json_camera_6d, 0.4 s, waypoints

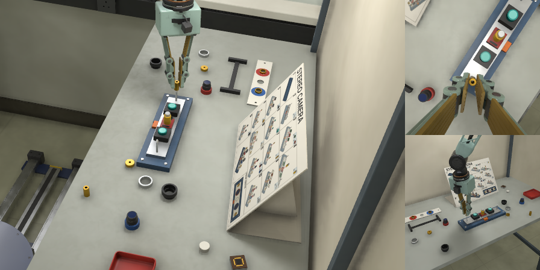R -80 -173 1585, -4 82 56, -97 11 -23, 15. Base. Camera 1851, 8 -74 -67
{"arm": {"position": [-0.080, -0.173, 1.585], "rotation": [0.251, 0.556, -0.792, -0.967, 0.107, -0.231], "gripper": 0.015}, "base": [0.000, 0.000, 0.000]}

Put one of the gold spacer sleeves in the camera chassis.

{"arm": {"position": [-0.081, -0.164, 1.593], "rotation": [0.248, 0.556, -0.793, -0.968, 0.103, -0.229], "gripper": 0.000}, "base": [0.000, 0.000, 0.000]}
